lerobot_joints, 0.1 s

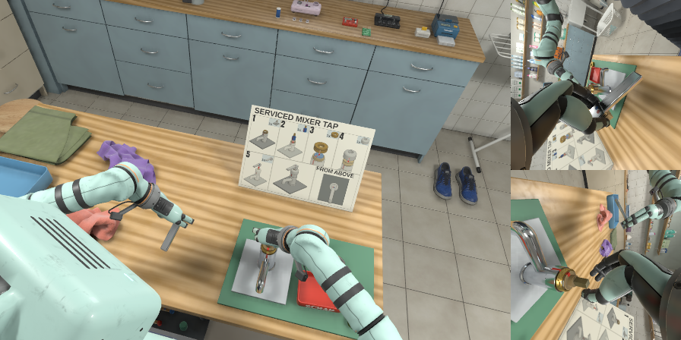R joints 28 53 -36 112 78 -55 -42, 470 -169 174, 58 0 -81, 0 100 0, 27, tips 13 20 104, 18 59 105, 3 59 105. L joints 44 46 -44 112 94 -71 -33, 432 70 211, 41 -10 -91, 24 97 0, 19, tips 13 -22 104, 18 -53 106, 4 -54 105. Torso joints 355. Base. Camera -51 -203 1001, 67 11 -74, 23 -97 6
{"right_j1.pos": 28.0, "right_j2.pos": 53.3, "right_j3.pos": -35.6, "right_j4.pos": 112.4, "right_j5.pos": 78.4, "right_j6.pos": -55.0, "right_j7.pos": -42.2, "right_grip.pos": 33, "right_thumb_x.pos": 12.7, "right_thumb_y.pos": 19.6, "right_thumb_z.pos": 104.4, "right_index_x.pos": 17.7, "right_index_y.pos": 59.1, "right_index_z.pos": 105.5, "right_middle_x.pos": 3.2, "right_middle_y.pos": 59.1, "right_middle_z.pos": 105.4, "left_j1.pos": 44.1, "left_j2.pos": 45.7, "left_j3.pos": -44.1, "left_j4.pos": 112.0, "left_j5.pos": 94.4, "left_j6.pos": -71.2, "left_j7.pos": -33.3, "left_grip.pos": 24, "left_thumb_x.pos": 12.9, "left_thumb_y.pos": -21.5, "left_thumb_z.pos": 104.3, "left_index_x.pos": 17.7, "left_index_y.pos": -53.1, "left_index_z.pos": 105.8, "left_middle_x.pos": 3.5, "left_middle_y.pos": -53.6, "left_middle_z.pos": 105.1, "t1.pos": 355.3, "forward.pos": 0.0, "left.pos": 0.0, "turn_left.pos": 0.0}

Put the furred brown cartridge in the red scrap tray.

{"right_j1.pos": 26.7, "right_j2.pos": 52.2, "right_j3.pos": -36.3, "right_j4.pos": 110.7, "right_j5.pos": 77.0, "right_j6.pos": -53.2, "right_j7.pos": -44.5, "right_grip.pos": 21, "right_thumb_x.pos": 12.7, "right_thumb_y.pos": 22.6, "right_thumb_z.pos": 104.4, "right_index_x.pos": 17.7, "right_index_y.pos": 57.1, "right_index_z.pos": 105.5, "right_middle_x.pos": 3.2, "right_middle_y.pos": 58.1, "right_middle_z.pos": 105.4, "left_j1.pos": 44.1, "left_j2.pos": 45.7, "left_j3.pos": -44.1, "left_j4.pos": 112.1, "left_j5.pos": 94.4, "left_j6.pos": -71.2, "left_j7.pos": -33.2, "left_grip.pos": 6, "left_thumb_x.pos": 18.0, "left_thumb_y.pos": -61.4, "left_thumb_z.pos": 83.4, "left_index_x.pos": 16.1, "left_index_y.pos": -25.0, "left_index_z.pos": 90.9, "left_middle_x.pos": 3.7, "left_middle_y.pos": -39.4, "left_middle_z.pos": 99.1, "t1.pos": 355.3, "forward.pos": 0.1, "left.pos": 0.2, "turn_left.pos": 0.0}
